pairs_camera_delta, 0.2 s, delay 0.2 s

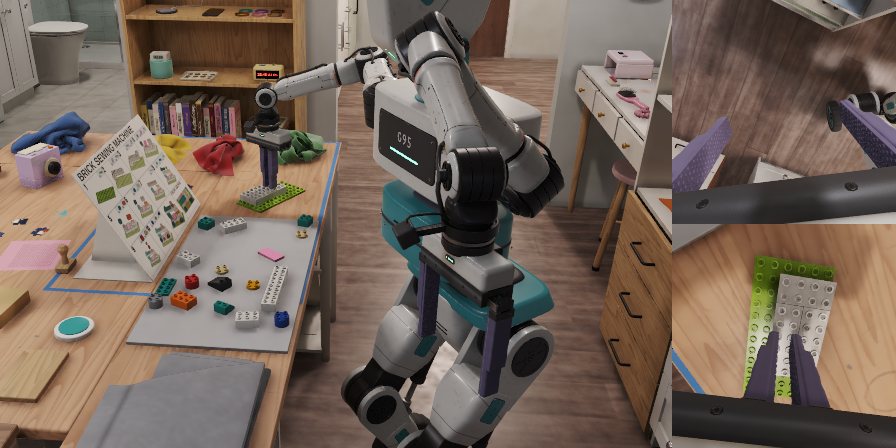R -191 -119 2021, -1 89 45, -79 -29 55, 13. L 159 173 927, -1 89 45, -45 -41 79, 128. Base. Camera 861, 1 -89 -45

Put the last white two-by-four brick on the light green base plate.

R: position x=-16 y=+0 z=-51 rotation rx=+0.2 ry=-11.7 rz=-5.9 grip=+40 | L: position x=+0 y=+0 z=+0 | base forward=+0 left=+0 turn_left=+0.0
